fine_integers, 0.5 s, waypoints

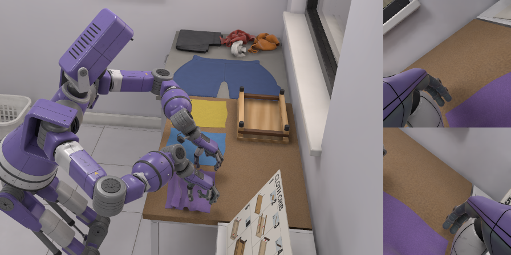R 567 -135 45, 0 0 -100, 100 3 0, 55, tips 15 12 124, 24 82 126, 6 82 125, -10 40 66. L 573 65 46, 0 0 -100, -100 -3 0, 55, tips 15 -12 124, 24 -82 125, 6 -82 125, -10 -40 66. Base. Camera 627 -1505 1209, -7 84 -53, 99 10 3
56724,-13530,4521,21880,22542,-2,5497,1508,1176,12447,2387,8162,12557,622,8184,12536,-988,4006,6562,57310,6463,4604,22572,-21845,10,5500,1508,-1176,12439,2381,-8171,12525,635,-8181,12541,-977,-4045,6571,0,0,0

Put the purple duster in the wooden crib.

57653,-13522,2583,21882,22540,-10,3926,1513,2457,12343,2370,7256,12443,621,7389,12425,-987,4007,6453,58279,6605,2601,22576,-21842,1,3937,1513,-2452,12334,2365,-7370,12528,633,-7286,12429,-976,-4045,6462,5,5,0
